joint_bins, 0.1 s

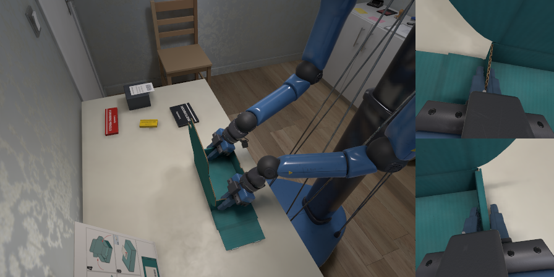R joints -21 -3 82 -24 -46 28, 513 -119 28, 62 -8 -78, 4 -99 14, 22. L joints -21 -3 80 -23 -40 36, 522 109 26, 66 2 -75, 4 -100 0, 6. Torso joints 802. Base. Camera 685 507 825, -18 -66 -73, -97 25 1

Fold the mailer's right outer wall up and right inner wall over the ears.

128 128 127 130 130 127 56 128 128 128 128 128 128 66 128 128 128 128
